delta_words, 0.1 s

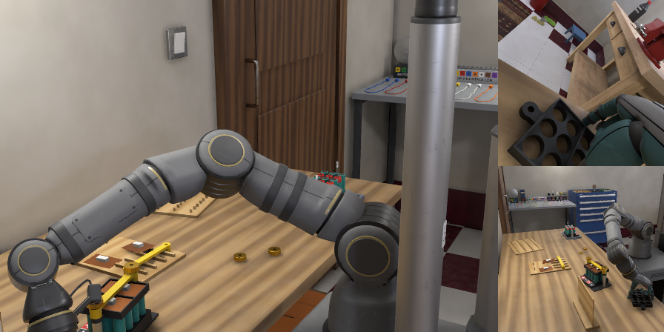R -226 560 677, -1 100 0, 59 0 -81, 56, tips 13 -7 104, 13 86 105, 5 37 62. Base. Camera 573, -1 30 95, 100 3 0

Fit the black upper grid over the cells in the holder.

R right 0 close 8t500505500i500493501m500500499 B500500500
